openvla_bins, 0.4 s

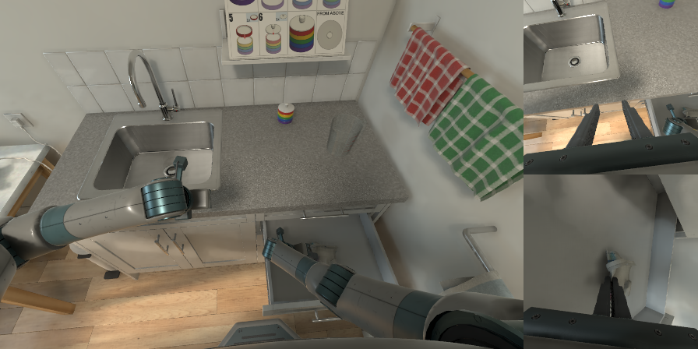R 227 356 1015, 71 32 62, 69 -42 -58, 4. L -197 83 705, -4 14 99, 100 -7 5, 50. Base. Head -5 52. Camera 1659, 0 -61 -79

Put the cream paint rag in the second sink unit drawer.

128 128 128 128 127 129 37 128 128 128 128 128 128 99 128 128 128 128 128
